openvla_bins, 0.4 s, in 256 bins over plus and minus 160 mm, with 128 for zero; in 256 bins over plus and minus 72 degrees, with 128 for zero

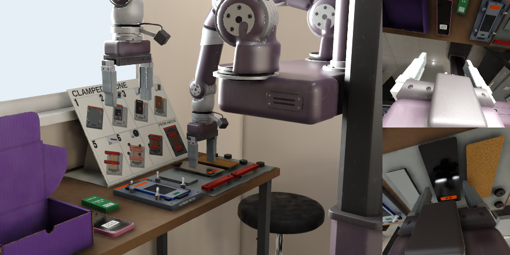R 34 101 1675, 0 98 22, 62 -17 77, 79. L -135 -65 1189, 0 98 22, 64 -16 75, 94. Base. Camera 497, 0 -98 -22

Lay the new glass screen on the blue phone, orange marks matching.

128 138 131 128 128 128 214 128 128 128 128 128 128 255 128 128 128
